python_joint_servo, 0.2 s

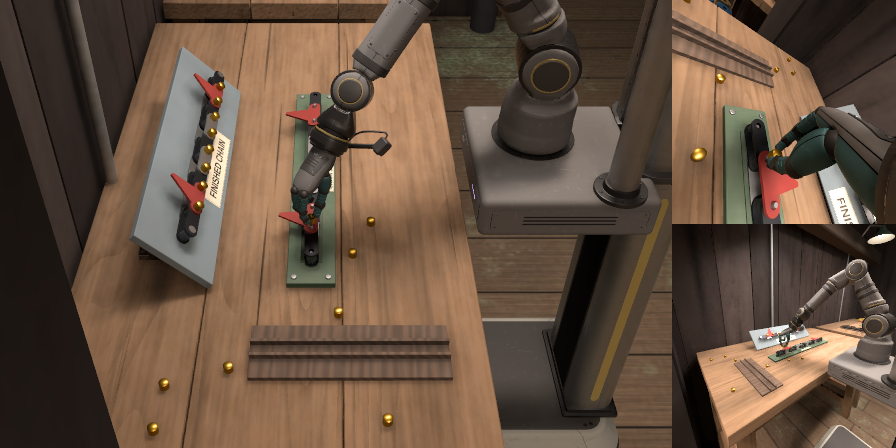R joints 5 24 28 117 34 9 -60, 460 210 73, 0 0 -100, 70 71 0, 3, tips 13 28 105, 13 51 106, 6 37 54. Torso joints 580. Base. Camera 425 1235 984, 0 -74 -67, -100 0 0
arm.servo_j([0.092, 0.417, 0.495, 2.051, 0.600, 0.160, -1.051])
arm.gripper.move(0.003)
arm.move_thumb(0.013, 0.028, 0.105)
arm.move_index(0.013, 0.051, 0.106)
arm.move_middle(0.006, 0.037, 0.054)
torso.move(0.580)
base.move(0.000, 0.000, 0.000)

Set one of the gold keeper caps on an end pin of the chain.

arm.servo_j([0.073, 0.428, 0.479, 2.050, 0.591, 0.148, -1.044])
arm.gripper.move(0.000)
arm.move_thumb(0.014, 0.036, 0.103)
arm.move_index(0.014, 0.044, 0.103)
